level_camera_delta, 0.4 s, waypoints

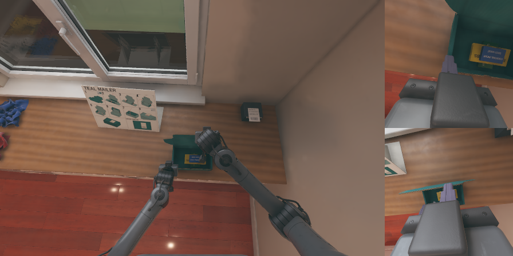R 61 723 246, 1 91 42, 100 0 -2, 0. L -121 923 139, 1 88 47, 100 0 -3, 0. Base. Head 0 69. Camera 1746, 0 93 36, 100 0 0

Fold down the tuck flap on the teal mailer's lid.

R500500503500500500501 L500504499500500500501 B500500500 E501500
